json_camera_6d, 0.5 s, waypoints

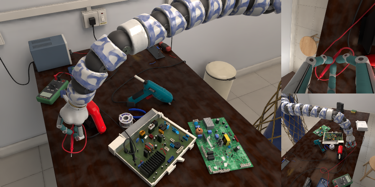R -260 143 814, -37 73 58, 91 17 37, 23, tips 0 5 136, 14 23 135, -12 23 135. Camera 1492, 0 -74 -67
{"arm": {"position": [-0.260, 0.143, 0.814], "rotation": [-0.167, -0.664, 0.729, 0.913, 0.174, 0.368], "gripper": 0.023, "thumb": [0.000, 0.005, 0.136], "index": [0.014, 0.023, 0.135], "middle": [-0.012, 0.023, 0.135]}}

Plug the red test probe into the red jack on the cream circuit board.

{"arm": {"position": [-0.259, 0.050, 0.729], "rotation": [-0.167, -0.664, 0.729, 0.914, 0.172, 0.366], "gripper": 0.020, "thumb": [0.000, 0.026, 0.115], "index": [0.013, 0.007, 0.131], "middle": [-0.012, 0.006, 0.131]}}
